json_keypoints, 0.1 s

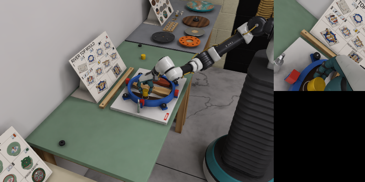R 458 -618 95, -1 0 -100, 17 -99 0, 27, tips 15 25 125, 25 66 126, 6 67 125, -10 43 56, -22 42 51. Base. Camera 1427 -60 970, -67 -42 -61, -53 85 -1
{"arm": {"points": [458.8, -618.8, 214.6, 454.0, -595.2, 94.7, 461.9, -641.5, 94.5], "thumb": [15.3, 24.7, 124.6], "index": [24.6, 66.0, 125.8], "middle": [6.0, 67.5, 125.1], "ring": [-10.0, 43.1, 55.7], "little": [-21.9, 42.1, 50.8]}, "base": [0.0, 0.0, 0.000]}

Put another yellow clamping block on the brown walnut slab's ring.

{"arm": {"points": [458.0, -618.8, 198.5, 454.3, -602.4, 78.6, 459.7, -634.2, 78.4], "thumb": [16.4, 36.3, 122.3], "index": [23.6, 59.9, 124.4], "middle": [5.9, 62.8, 124.0], "ring": [-10.2, 43.3, 55.5], "little": [-21.5, 42.1, 50.7]}}
